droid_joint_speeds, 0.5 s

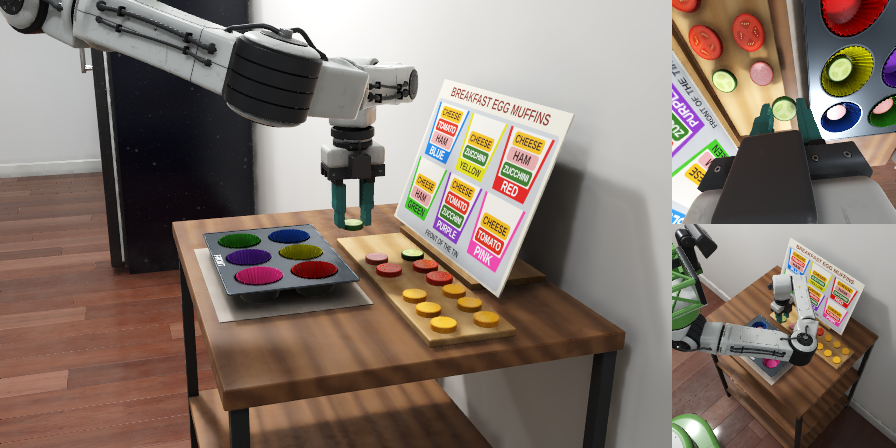R joints 37 76 -99 102 -106 84 -39, 743 128 77, 1 0 -100, -96 -28 -1, 35. Torso joints 519. Base. Camera 699 -1043 442, 1 95 -31, 100 -1 0

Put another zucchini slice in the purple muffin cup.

[0.42, 0.00, -0.24, 0.76, -0.15, 0.04, 0.37, 0.65, -0.001, 0.000, 0.000, 0.000]
